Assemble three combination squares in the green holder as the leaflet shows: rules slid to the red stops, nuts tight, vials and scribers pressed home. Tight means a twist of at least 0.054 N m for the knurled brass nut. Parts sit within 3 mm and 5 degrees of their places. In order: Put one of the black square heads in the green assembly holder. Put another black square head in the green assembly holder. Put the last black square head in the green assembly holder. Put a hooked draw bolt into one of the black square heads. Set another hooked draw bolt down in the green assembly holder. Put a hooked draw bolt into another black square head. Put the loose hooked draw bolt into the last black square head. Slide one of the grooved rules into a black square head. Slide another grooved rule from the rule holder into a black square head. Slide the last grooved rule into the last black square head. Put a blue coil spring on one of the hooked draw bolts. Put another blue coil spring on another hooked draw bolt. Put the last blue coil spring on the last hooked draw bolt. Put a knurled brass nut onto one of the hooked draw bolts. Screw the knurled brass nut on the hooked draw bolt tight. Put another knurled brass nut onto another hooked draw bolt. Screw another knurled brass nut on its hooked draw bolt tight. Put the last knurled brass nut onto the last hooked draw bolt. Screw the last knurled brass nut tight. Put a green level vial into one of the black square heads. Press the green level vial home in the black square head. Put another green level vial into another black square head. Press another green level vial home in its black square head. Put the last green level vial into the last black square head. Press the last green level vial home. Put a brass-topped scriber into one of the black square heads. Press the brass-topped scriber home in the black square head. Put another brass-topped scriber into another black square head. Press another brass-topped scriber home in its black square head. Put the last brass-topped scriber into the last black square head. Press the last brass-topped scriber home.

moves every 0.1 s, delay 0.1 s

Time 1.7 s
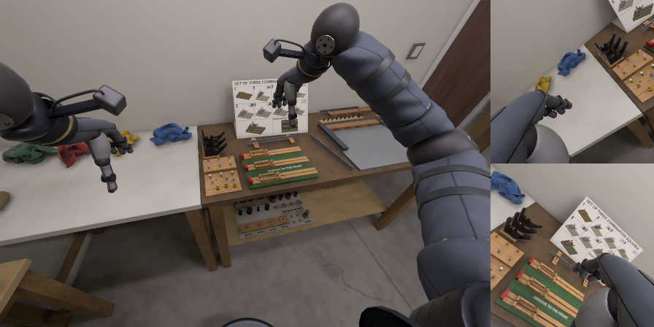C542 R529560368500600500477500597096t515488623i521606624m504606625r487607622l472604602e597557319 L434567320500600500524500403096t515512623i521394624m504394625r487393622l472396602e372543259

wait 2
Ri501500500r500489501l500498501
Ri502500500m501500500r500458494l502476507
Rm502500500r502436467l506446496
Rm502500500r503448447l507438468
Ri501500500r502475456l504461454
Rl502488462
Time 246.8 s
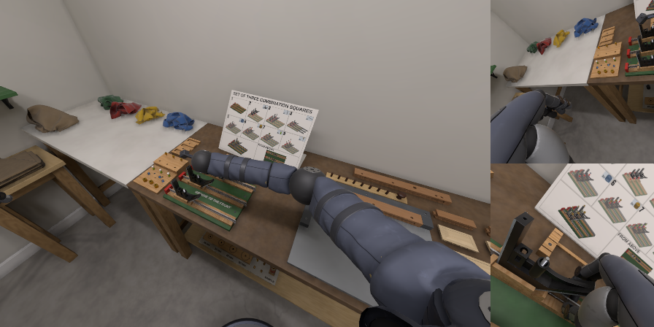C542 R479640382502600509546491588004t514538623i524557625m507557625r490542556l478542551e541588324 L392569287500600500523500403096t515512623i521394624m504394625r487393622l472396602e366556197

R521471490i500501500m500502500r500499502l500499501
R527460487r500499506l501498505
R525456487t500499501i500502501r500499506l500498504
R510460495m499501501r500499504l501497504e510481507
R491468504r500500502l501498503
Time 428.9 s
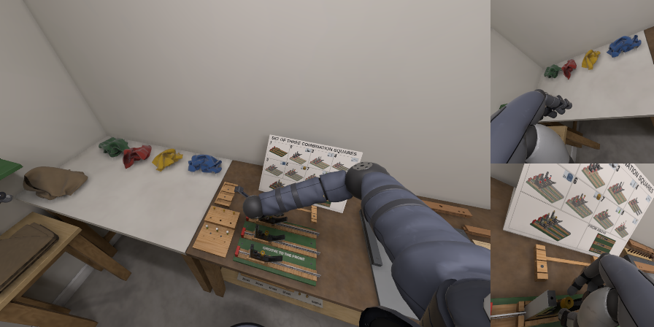C542 R528668354505600506568492573010t515529624i515565626m507544570r490540563l478540558e576583323 L392569287500600500523500403096t515512623i521394624m504394625r487393622l472396602e366556197

R501498499499450500500m500500502r500500502e535477493
R500498500499450500500m500500502
R500498500500450501500m499500502e541484483
R500498500500450501500e542490478
R501498501500450501500
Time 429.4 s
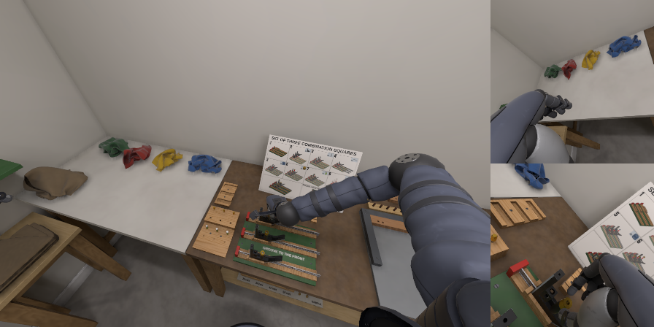C542 R528667353499600507481493598010t515529624i515565626m506543573r490540566l478540559e595573319 L392569287500600500524500403096t515512623i521394624m504394625r487393622l472396602e366556197

R501498501500450501500m500500501e515478494
R501500501500450501500
R500501503500450501500
R499501503500450500500
R499501502500450500500e477496514
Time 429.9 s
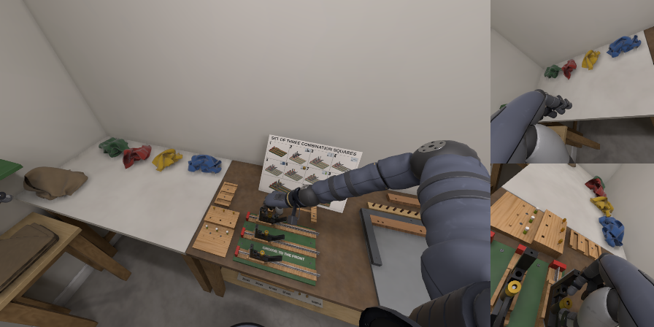C542 R527667353494600504410493542010t515529624i515565626m506543574r490540566l478540559e600563317 L392569287500600500524500403096t515512623i521394624m504394625r487393622l472396602e366556198

R499501501500450501500e482515509
R501502500499450500500i500502500e483528506
R502502500499451499500i500501500e474528509
R502502500499452499500
R499501500499467500500
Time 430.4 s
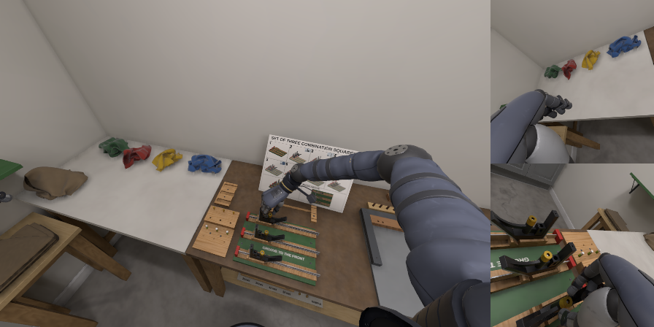C542 R528668354494600498412493452010t515529624i515565626m506543575r490540566l478540559e588570322 L392569287500600500523500403096t515512623i521394624m504394625r487393622l472396602e366556198

R498500500500487500500
R499500499
hold
hold
hold
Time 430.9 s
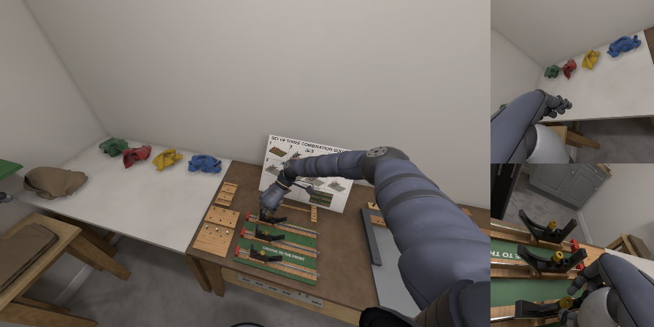C542 R527669354494600496424493435011t515529624i515565626m506544575r490540566l478540559e581573325 L392569287500600500523500403096t515512623i521394624m504394625r487393622l472396602e366556198

Rt500505500i500494500
hold
Rt500505500i500494500
Ri501493500
Rt501504499i501494498m500500499
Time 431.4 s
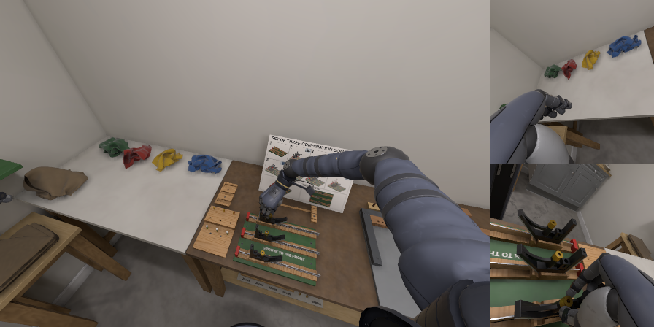C542 R528669354495600496424493435005t515532625i515560626m506543575r490540566l478540559e581573325 L392569287500600500524500403096t515512623i521394624m504394625r487393622l472396602e366556198

Rt501510497i502489496m500500497r500500498l501500498
R500500500t502516495i503486494r500500497
Rm500500497l501500497
R500499500500507500500t502516495i502486495m500500497r500500497
R501500500500526500500m500500497r500500497l500500498
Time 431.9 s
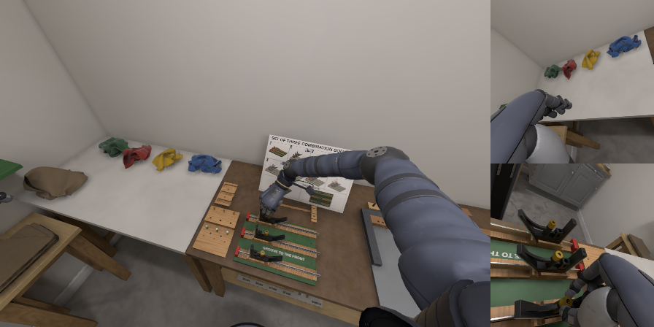C542 R527669354495600496423493436003t515533624i517558626m506544571r490540563l479540557e581573325 L392569287500600500524500403096t515512623i521394624m504394625r487393622l472396602e366556197

R501500499500542500500m500500497l500500498
R501499499500547500500m500500497r500500497l500500498
R500499499500548501500
R500500500500548501500t504515495m500500497r500501497l500501498
R499500500500548500500
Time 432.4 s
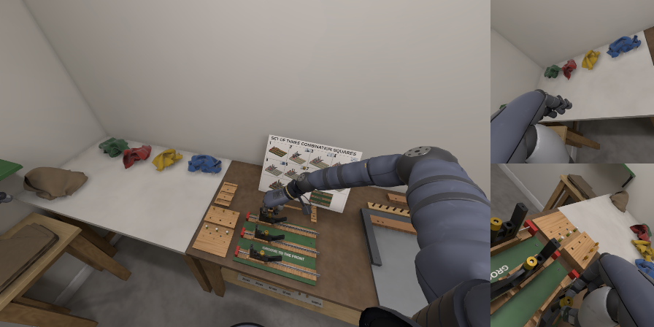C542 R527669354493600501401493509002t513534624i516558626m506544567r490540559l479540554e596568318 L392569287500600500523500403096t515512623i521394624m504394625r487393622l472396602e366556198

R498499499500548500500m500500497r500501498l500501498
R499499500501548501500e499497501
R499499500501548500500e507520493
R500500499500548499500m500501498r500501499l500501499e508536489
R500500499500548499500
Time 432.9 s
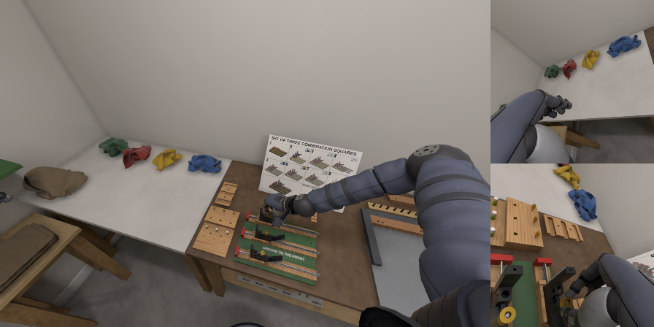C542 R527668354496600506446492584003t514533624i516557625m506544564r490541557l478541552e600565317 L392569287500600500523500403096t515512623i521394624m504394625r487393622l472396602e366556198

R500500500500548499500
R498500500500548500500t504516495r499502499
R498500500500548500500
R498500500500549499500e463524510
R498500500500541499500
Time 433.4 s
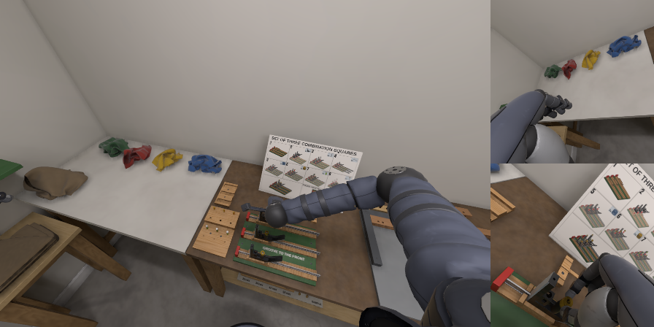C542 R528669353502600507533493594003t514533624i516557626m506545562r490543556l478542551e592582318 L392569287500600500524500403096t515512623i521394624m504394625r487393622l472396602e366556197

R498500500500522499500
R499500500t507515495
R500500500500501500500
hold
Rt505509498i501492498
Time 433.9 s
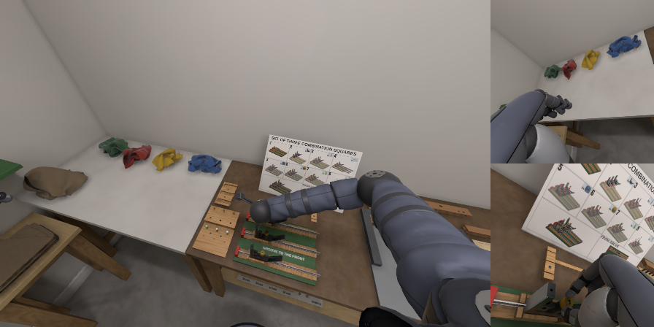C542 R528669354504600506559493581003t512533624i516557626m506545562r490543556l478542551e583587320 L392569287500600500523500403096t515512623i521394624m504394625r487393622l472396602e366556198

R499500500t500502500i500499500
Rt500499500i500501500
Rt500498500i500502500
Rt501496499i500503499
Rt501495500i499506500m500500502r500499501l500499501
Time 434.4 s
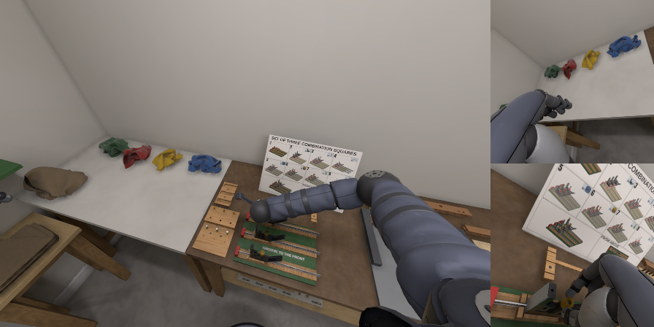C542 R528669354504600506559493581006t511531624i516560626m506545562r490543556l478542551e582587320 L392569287500600500524500403096t515512623i521394624m504394625r487393622l472396602e366556198

Rt502496500i499505499r500499502l500500503
Rt502499501i499503500m500499507r500498506l500499504
R500500500500492500500t502501501m500497506r500499504l501497504
R501499500500472500500t502501500m500499507r500498506l501498505e521485497
R501498500500455500500m500500505r500499505l501500503
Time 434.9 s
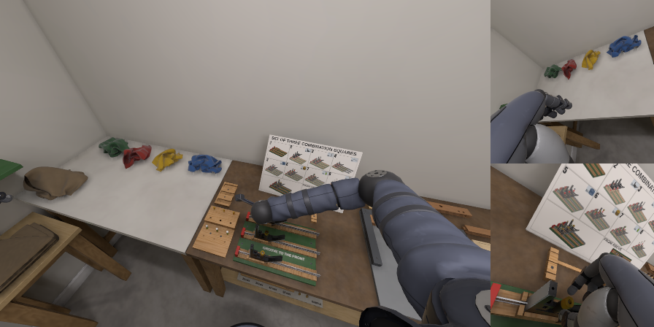C542 R528669354504600506550493586011t514528625i515565626m506543569r490541561l478539555e584587320 L392569287500600500524500403096t515512623i521394624m504394625r487393622l472396602e366556197

R501498500500449501500l500501503e538474490
R501499499500448501500m500500502l500500502
R501500500500447500500m500500502r500500501e529474489
R500501500500455500500
R500500500500476501500l501500500
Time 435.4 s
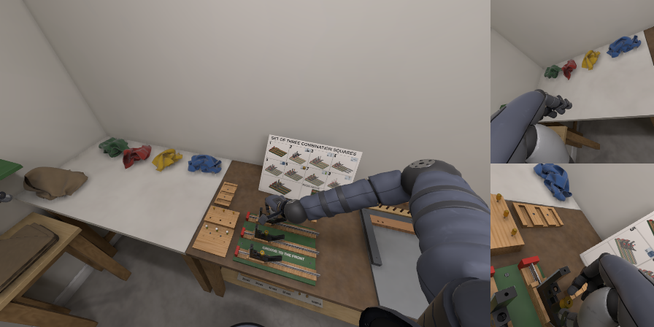C542 R527669354498600507460493591010t515528624i515565626m507543574r490540566l478539559e600574315 L392569287500600500523500403096t515512623i521394624m504394625r487393622l472396602e366556198

R500500500500493501500
hold
hold
Rt500504500i500495500
R501500500
Rt500504500i500494500
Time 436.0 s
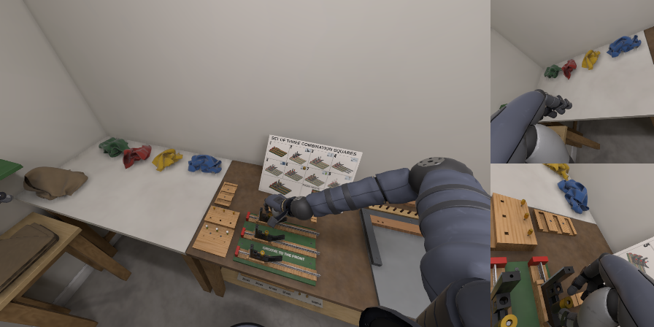C542 R528669354496600506449493585010t515529624i515564626m507543574r490540566l479539559e603571314 L392569287500600500524500403096t515512623i521394624m504394625r487393622l472396602e366556198

R500500500500504500500t500504500i501494500
R499500500500523500500t500501500i501494500
R499500500500543500500t501504499i501495498m500500499e482520507
R500500500500552500500t501510497i501491496m500500497r500500498l500500498
R500501500501551500500t503516495i502487494r500500497e466525512
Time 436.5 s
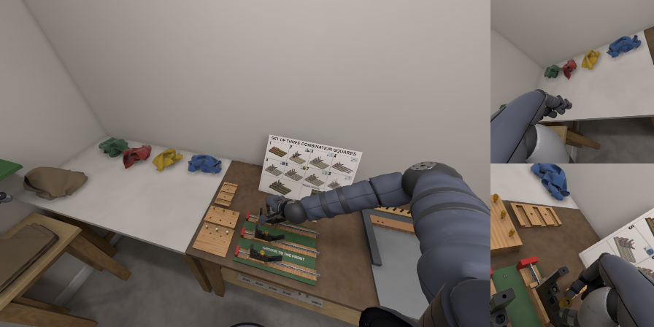C542 R528669354498600507479493597004t514531625i516558626m507543574r490540566l479539559e599576315 L392569287500600500523500403096t515512623i521394624m504394625r487393622l472396602e366556198

R499500499501533499500i502488495m500500497l501500497
R499500499500512499500t506516495i502488496m500500497r500500497
Rt507515496m500500497r500500497l501501498
Rm500500497l500500498
R499499500500497500500t508514496m500500497r500500497l500500498
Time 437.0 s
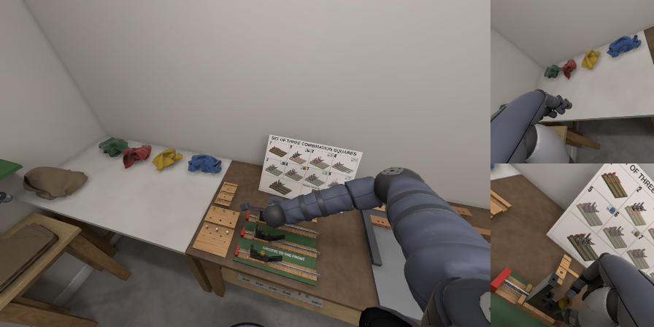C542 R528669354502600507527492596002t511534624i516557625m507543570r490540562l479540556e590583318 L392569287500600500523500403096t515512623i521394624m504394625r487393622l472396602e366556198

R499500501500483500500
R499500501500469500500m500500497r500501497l500501498e521484494
R499499500500462500500
R499500500500462500500m500500497r500501498l500501498
R500500499500476501500
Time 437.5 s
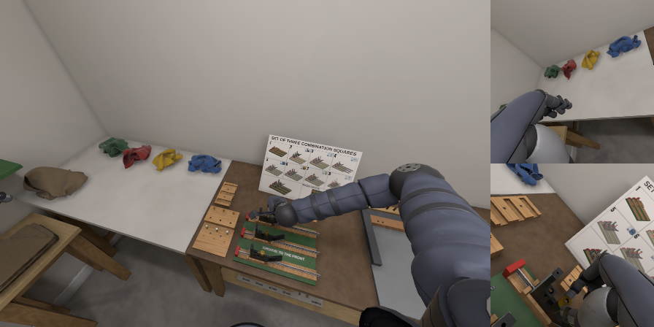C542 R528668354500600508488492599002t515533624i516557625m507544565r490541558l478541553e598577316 L392569287500600500523500403096t515512623i521394624m504394625r487393622l472396602e366556198

R499500499t502512496i502490496m500501498r500501499l500501498
R498500500500499500500t500511497i501491497
Rt500509497i501493497r500501499
Rt500511497i501491497r499501499
Rt501512496i502490496
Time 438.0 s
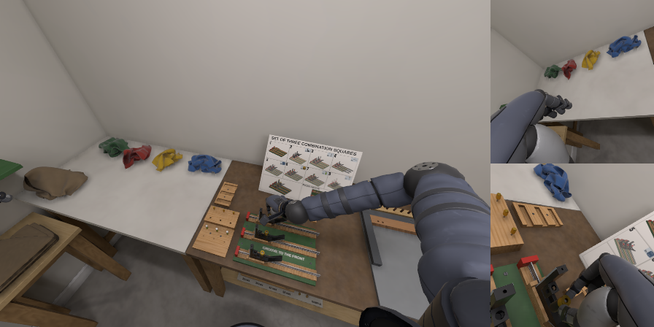C542 R528669354498600508467492594003t517533624i516557625m507545563r490542556l478542551e602575314 L392569287500600500524500403096t515512623i521394624m504394625r487393622l472396602e366556198

Rt501514496i502488496r500501500
Rt501515495i502487496
Rt501511497i502491497
Rt500503499i500497499
Rt500499500i500501500r499500500
Rt500498500i499502500
